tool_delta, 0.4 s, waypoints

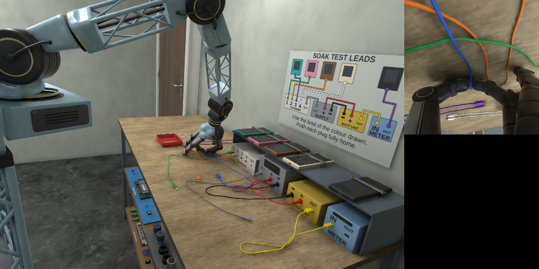R 45 479 1163, -17 93 31, -98 -14 -11, 4, tips 0 -16 159, 30 98 174, 0 11 161, -30 94 177. Base. Camera 489, 2 32 95, 100 -7 0

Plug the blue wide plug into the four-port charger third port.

R501500504503499499504t500498500i500501500m500501500r500500500 B500500500
